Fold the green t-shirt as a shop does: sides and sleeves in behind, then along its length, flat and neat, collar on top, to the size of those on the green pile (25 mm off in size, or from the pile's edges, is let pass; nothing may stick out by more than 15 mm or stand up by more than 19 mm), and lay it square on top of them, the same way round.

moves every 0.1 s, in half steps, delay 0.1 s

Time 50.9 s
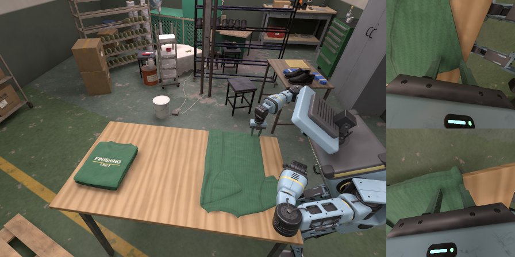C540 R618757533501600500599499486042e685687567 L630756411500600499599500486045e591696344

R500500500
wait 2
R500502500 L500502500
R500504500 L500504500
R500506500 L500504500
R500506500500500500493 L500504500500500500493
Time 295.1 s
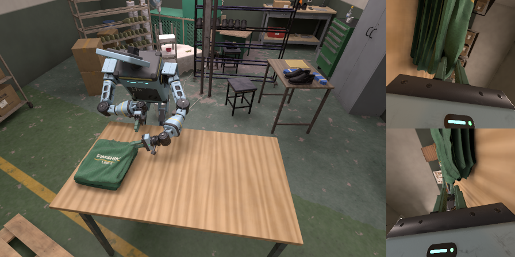C540 R404732520494522403501597522019e331733584 L402736486402521493480402497020e483713561

L504494499
L512496498
L518498499
L524498500
L529498501
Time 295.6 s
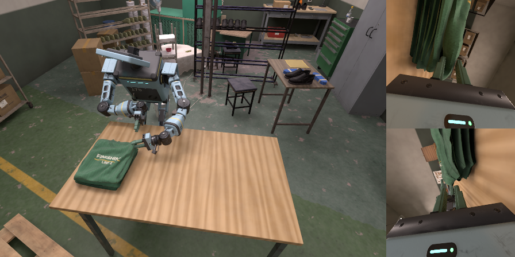C540 R404732520494522403501597522019e331733584 L405734485403521492479402497026e485712562

L535496502
L543494500e521488506
L545492500
L538490499
L522496500
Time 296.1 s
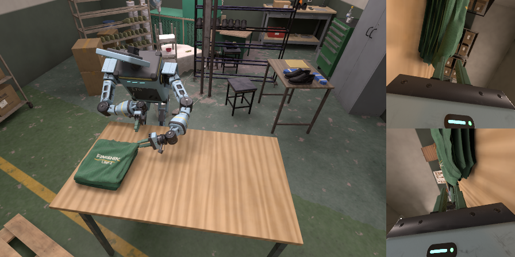C540 R404732520494522403501597522019e331733584 L415733486403521492479402497026e490710563

hold
hold
hold
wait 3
R496498503503498504500 L500498502498500498500
R493494505504496509504 L503496504493502497503
